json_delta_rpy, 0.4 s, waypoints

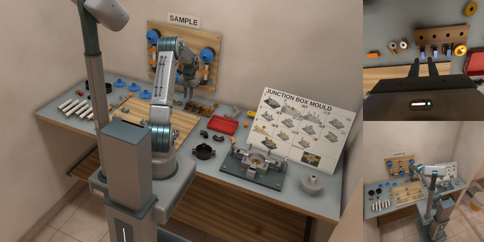R 643 134 942, 0 -1 -100, 1 -100 1, 21. Base. Camera -770 -467 1868, 74 33 -58, 43 -90 4

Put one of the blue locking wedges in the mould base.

{"arm": {"position": {"x": -1.0, "y": -0.3, "z": -51.2}, "rotation": {"roll": 0.0, "pitch": -0.1, "yaw": 0.5}}, "base": {"forward": 0.1, "left": 0.0, "turn_left": 0.0}}
